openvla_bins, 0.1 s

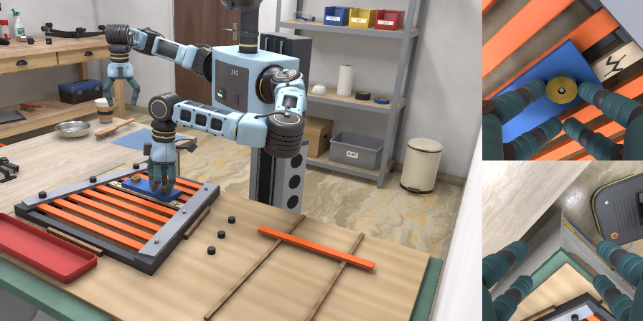R -406 -205 1486, -4 93 38, 97 -6 25, 60, tips 19 -38 131, 19 38 131, -19 37 131, -19 -38 131. L -217 70 1165, -13 93 35, 38 37 -85, 27, tips 18 21 129, 19 -22 131, -19 -8 126, -19 8 126. Base. Camera 587, 4 -92 -38

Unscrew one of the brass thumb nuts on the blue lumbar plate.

128 128 128 128 128 128 137 128 128 128 128 128 128 128 128 128 128 128 128 128 127 131 126 166 143 70 128 128 128 128 128 128 128 127 128 128 129 129 128 128 128
